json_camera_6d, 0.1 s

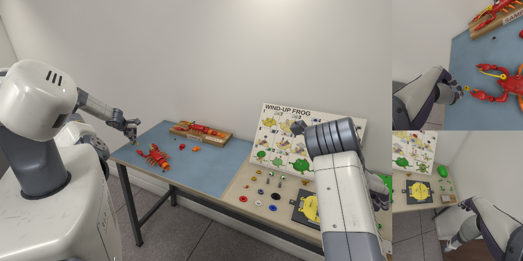R 327 166 503, 3 88 48, 96 -17 24, 96, tips 15 -12 123, 21 106 124, 4 106 125, -13 107 122, -28 104 102. L -340 62 1229, 3 88 48, -16 48 -86, 0, tips 15 -40 124, 16 -55 126, 6 -44 71, -10 -40 63, -21 -39 57. Base. Camera 685, -3 -88 -48
{"right": {"position": [0.327, 0.166, 0.503], "rotation": [-0.289, -0.447, 0.847, 0.957, -0.167, 0.238], "gripper": 0.096, "thumb": [0.015, -0.012, 0.123], "index": [0.021, 0.106, 0.124], "middle": [0.004, 0.106, 0.125], "ring": [-0.013, 0.107, 0.122], "little": [-0.028, 0.104, 0.102]}, "left": {"position": [-0.340, 0.062, 1.229], "rotation": [0.987, 0.046, -0.155, -0.158, 0.478, -0.864], "gripper": 0.000, "thumb": [0.015, -0.040, 0.124], "index": [0.016, -0.055, 0.126], "middle": [0.006, -0.044, 0.071], "ring": [-0.010, -0.040, 0.063], "little": [-0.021, -0.039, 0.057]}, "base": [0.000, 0.000, 0.000]}

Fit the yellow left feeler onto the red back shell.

{"right": {"position": [0.327, 0.166, 0.503], "rotation": [-0.289, -0.448, 0.846, 0.957, -0.166, 0.238], "gripper": 0.096, "thumb": [0.015, -0.012, 0.123], "index": [0.021, 0.106, 0.124], "middle": [0.004, 0.106, 0.125], "ring": [-0.013, 0.107, 0.122], "little": [-0.028, 0.104, 0.102]}, "left": {"position": [-0.295, 0.068, 1.214], "rotation": [0.888, 0.193, -0.418, -0.459, 0.440, -0.772], "gripper": 0.000, "thumb": [0.016, -0.041, 0.124], "index": [0.017, -0.053, 0.125], "middle": [0.006, -0.044, 0.071], "ring": [-0.010, -0.040, 0.064], "little": [-0.021, -0.039, 0.057]}, "base": [0.000, 0.000, 0.000]}
